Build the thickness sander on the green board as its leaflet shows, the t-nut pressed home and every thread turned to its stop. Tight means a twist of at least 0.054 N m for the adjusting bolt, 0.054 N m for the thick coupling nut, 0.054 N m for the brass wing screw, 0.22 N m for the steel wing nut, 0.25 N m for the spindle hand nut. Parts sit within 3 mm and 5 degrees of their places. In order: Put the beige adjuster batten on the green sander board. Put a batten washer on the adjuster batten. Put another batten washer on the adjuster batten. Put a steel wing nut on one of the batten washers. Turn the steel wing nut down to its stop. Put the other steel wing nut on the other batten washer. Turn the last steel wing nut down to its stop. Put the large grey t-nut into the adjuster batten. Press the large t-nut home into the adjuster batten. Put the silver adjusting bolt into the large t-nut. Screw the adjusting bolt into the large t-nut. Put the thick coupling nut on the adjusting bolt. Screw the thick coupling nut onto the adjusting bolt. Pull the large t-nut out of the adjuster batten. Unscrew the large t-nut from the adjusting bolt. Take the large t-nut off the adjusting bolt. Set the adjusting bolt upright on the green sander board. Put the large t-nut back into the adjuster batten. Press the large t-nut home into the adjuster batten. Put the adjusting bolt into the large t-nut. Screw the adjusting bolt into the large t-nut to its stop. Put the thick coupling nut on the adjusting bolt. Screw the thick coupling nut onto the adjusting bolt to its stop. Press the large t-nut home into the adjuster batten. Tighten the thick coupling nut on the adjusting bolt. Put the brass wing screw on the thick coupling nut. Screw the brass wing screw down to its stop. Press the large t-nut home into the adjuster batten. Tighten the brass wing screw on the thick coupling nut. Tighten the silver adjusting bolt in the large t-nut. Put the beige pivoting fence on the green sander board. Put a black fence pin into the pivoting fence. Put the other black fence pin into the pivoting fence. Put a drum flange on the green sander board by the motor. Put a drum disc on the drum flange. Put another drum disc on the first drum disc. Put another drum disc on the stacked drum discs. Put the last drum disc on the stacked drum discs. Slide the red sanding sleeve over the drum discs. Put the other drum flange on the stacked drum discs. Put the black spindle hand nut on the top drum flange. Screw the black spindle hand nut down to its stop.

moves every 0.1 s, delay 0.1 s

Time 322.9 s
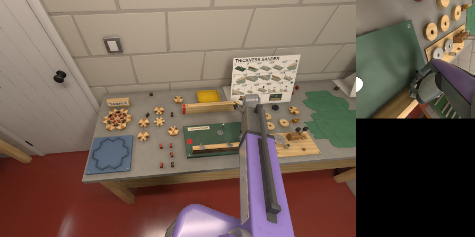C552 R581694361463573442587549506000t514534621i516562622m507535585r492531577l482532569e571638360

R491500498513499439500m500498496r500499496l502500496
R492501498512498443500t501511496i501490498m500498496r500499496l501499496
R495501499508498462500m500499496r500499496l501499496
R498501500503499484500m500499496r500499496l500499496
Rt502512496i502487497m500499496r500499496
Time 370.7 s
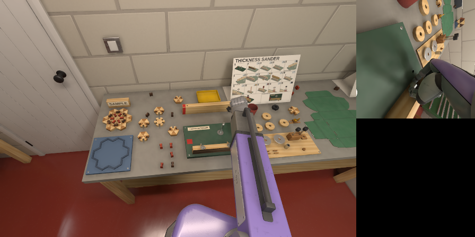C552 R581694360487584447598520508000t515534621i516561622m507534582r492530574l484531565e562639357

R491501498512499443500t501511497i501489498m500499496r500499496l501499496
R493501499508498462500t501508498i501492498m500499496r500499496l501500497
R497501499503499483500t501506499i501495499m500499496r500499496
Rt501504499i501495499m500500497r500499496l500501499
R500500499500500500500t500503499i500497499m500501499r500500497l500501502
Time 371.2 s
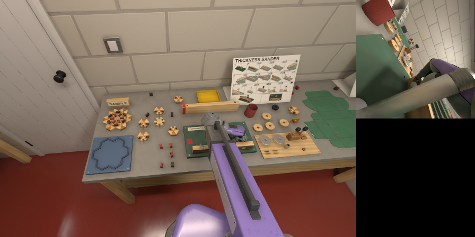C552 R580694360543580458589456508000t515534622i516562622m507532575r492529569l484530559e535656351

Rt501502499m500501502r500501500l499501504
Rm500501504r500501502l500500505
Rt500501500i500498500m500500501r500500501l500500501
Rt499500500i501500500m500499498r500499498l501500498
R502499500498500511500t500499500i500501500
R505498500494501530500
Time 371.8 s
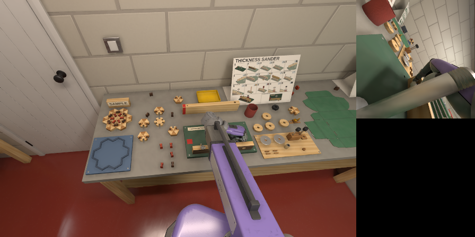C552 R580695360542580458590457508000t515534622i516564623m507533576r492529569l483531561e535656351

R508498500491501546500t500498500m500500499l500500499
R509498501490501552500i500501500
R509499501490500553500t500495500i500504500m500500501r500500501l500500501
R509501501491499553500t500494500i500505500m500502506r500500503l500500506
R507501501494499543500i499503500m500502507r499502506l499501505
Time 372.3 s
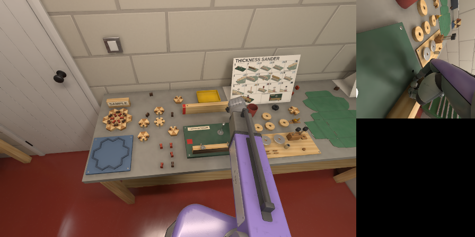C552 R581694360474579444593536508004t515530622i516567623m507532575r492529569l483531560e560639357

R504499500498499523500m500502507r499502506l500500504
R501499499m499502506r499502505l500500502
Rm500501503r500501504l500501502
Rm500501503r500502504l500501506
R500500498500501501500t500501500i500499500m500501502
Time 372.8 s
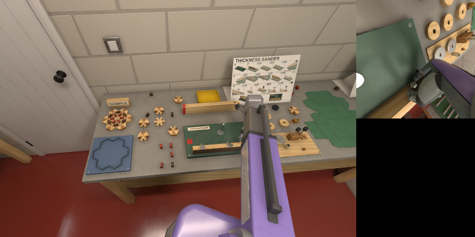C552 R581694360453566441578562507010t515527622i515569623m507535585r491530576l482531566e578638360

R501500498499501508500t500504500i501496500r500501501l500501504
R502501498498500514500
R503501498499500511500t500504500i501496499
Rt500503500i500496499
Rt500503501i500498500
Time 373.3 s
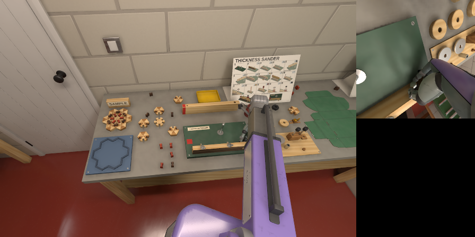C552 R581694360445559440570571506004t515531622i516564622m506536586r491532579l482532570e583639361

R499499499500501496500t500502500i500502500
R497498498502501477500t500502499i500503500r500499499
R494497498505501456500t501510497i501494499m500499497r500499496l501499498
R491496496509501444500t501515495i501487497m500498496l501499496
R490497496512501440500m500498496r500499496l502499496
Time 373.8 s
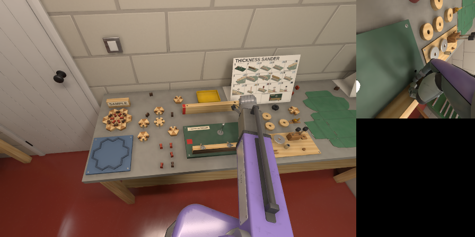C552 R581694360471577443591540507000t515534621i516563622m506536585r491531577l482532569e571638360

R491499497513500439500t502514495i502489497m500498496r500499496l502499496
R492501498512498442500t501513496m500498496r500499496l501499496
R494501499508498462500m500499496r500499496l501499496
Rm500499496r500499496l501499496
R501499499501500497500i501487497m500499496r500499496
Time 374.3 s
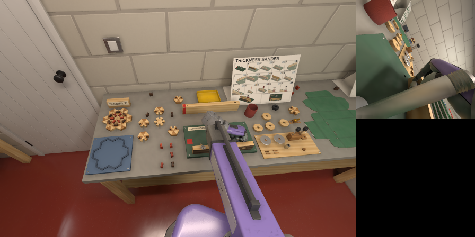C552 R580694360542581458590457508000t515536622i516563622m506533579r492530572l484530562e536655351

Rt501508497i500492498m500499496r500499496l500500498
Rt501505498i500496499m500499496r500499496l500501499
Rt500503499i500498500m500500499r500500499
Rt500501500i501500500m500500502r500501502l500500501
R502499499498500511500t499500500
R506498500494501531500t500499500i501500500r500500501
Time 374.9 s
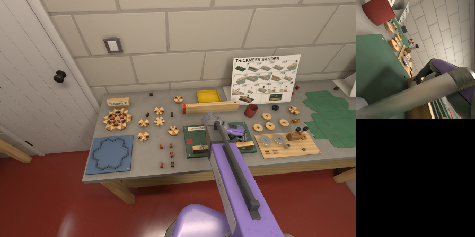C552 R580694360543580458590456508000t515535622i516564622m507532575r492529569l484530559e535656351

R509498500491501546500i500500499
R509499501490500551500t500499500i500501500
R508499501490499553500t500495500i500505500m500501501l500500501
R508500501491499553500t499490499i499508500m500502505r500501503l500501506
R507500501494499543500t499489499m500502505l500501505
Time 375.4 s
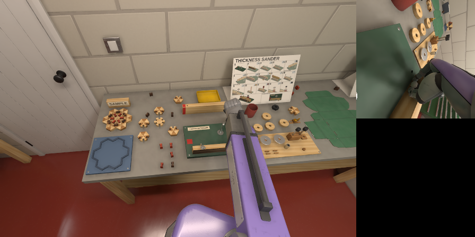C552 R581695359482582446596527508002t515532622i516566623m507532577r492529570l483530560e560639357

R505500501497500524500t500494500m500503505r500501503l499502506
Rm500501503r499502505l499501506
R500500498i499500500m500501503l499501505
Rt500501500i500499500m500501503r499502504
R500500498500500501500t500502500i500501500m500501503r500501502l500501503
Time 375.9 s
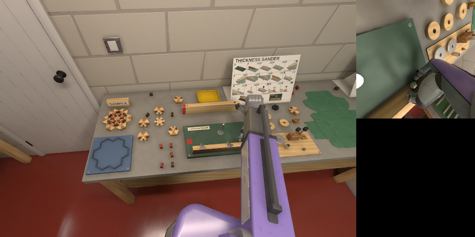C552 R581694360453566441578562507016t515523622i515573623m507535584r491531577l482531569e578638360

R501500498500500507500t500506500i500497500r500500501l500501502
R502500498499500513500t500508500i500494500
R502500497499501511500t500504500i501491499r500500499
R501500498t500504500i501491499
Rt500503500i500498500
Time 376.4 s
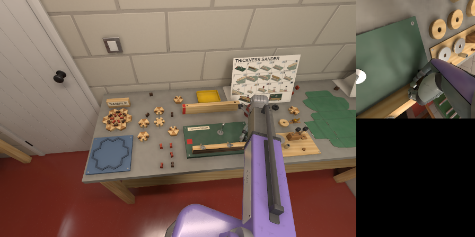C552 R581694360445559441570571506006t515530622i516565622m507536586r491531578l482532570e583639361

Rt500504500i499506501
Rt500501499i500503500r500500499l501500500
R500499498500500496500t501508498i501493499m500499497r500499497l501500498
R497498497502500477500t501512496i502486497m500498496r500499496l502499496
R494497497505501456500t501513496i502487497m500498496r501499496
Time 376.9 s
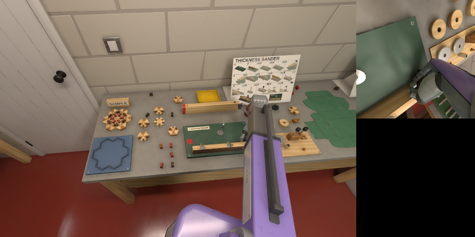C552 R581694360448561440573568506000t516534621i516564622m507536585r491531577l482532569e583639361

R491496496509502443500i501492498m500498496r501499496l502499496
R491498496513501440500m500498496r500499496l501499496
R491500497513499439500i501491498m500499496r500499496l501499496
R492501497512498443500m500499496r500499496l501499496
R494501498508499462500m500499496r500499496l501500497
